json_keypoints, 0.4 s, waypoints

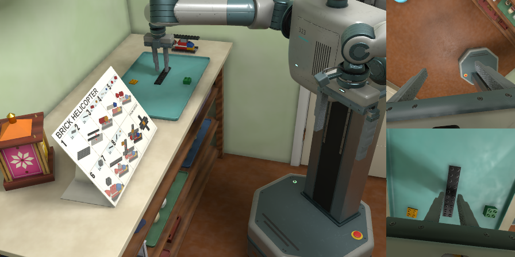R 372 -681 845, 0 0 -100, -70 72 0, 35. L 381 357 1106, 0 0 -100, 0 -100 0, 128. Base. Camera 1078 884 1757, -38 -71 -60, -86 51 -5
{"right": {"points": [372.3, -680.7, 965.0, 391.3, -700.6, 845.0, 352.9, -661.2, 845.0]}, "left": {"points": [380.7, 357.5, 1225.8, 380.6, 283.3, 1105.9, 380.5, 431.3, 1105.7]}, "base": [0.0, 0.0, 0.000]}

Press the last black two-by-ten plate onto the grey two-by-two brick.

{"right": {"points": [372.1, -681.2, 945.0, 391.0, -701.1, 825.0, 352.6, -661.8, 825.0]}, "left": {"points": [380.7, 357.4, 1225.8, 380.7, 283.3, 1105.9, 380.5, 431.3, 1105.7]}, "base": [0.1, 0.0, 0.000]}
